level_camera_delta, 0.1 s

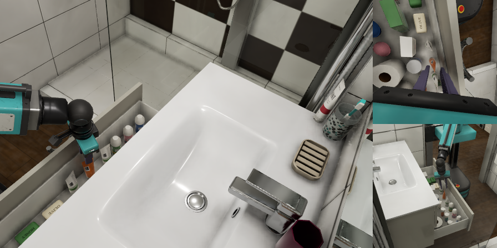R -243 899 589, -9 99 13, -57 -16 81, 35. Camera 1059, 9 76 65, 99 -12 0

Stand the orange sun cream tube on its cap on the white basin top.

R500504500500499500500
